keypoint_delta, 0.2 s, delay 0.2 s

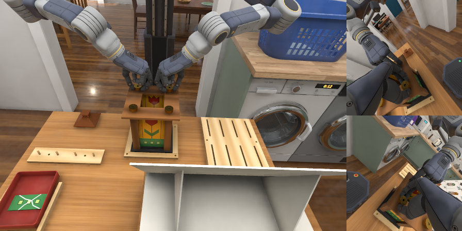R -101 391 579, -1 100 0, 99 1 16, 19, tips 15 30 124, 23 64 125, 6 63 125, -10 40 59, -21 39 54. L 10 389 581, 1 100 0, 100 -1 0, 18, tips 15 -30 124, 24 -63 125, 6 -64 125, -9 -40 59, -21 -40 54. Base. Camera 577, 4 67 74, 100 -6 0

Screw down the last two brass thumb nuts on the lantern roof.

R501501501519499520481499481t504520493i499491497m500490496r500501499l500501498 L500501500477499484520499518t502481494i498509498m500508497r499499498l500499498 B500500500
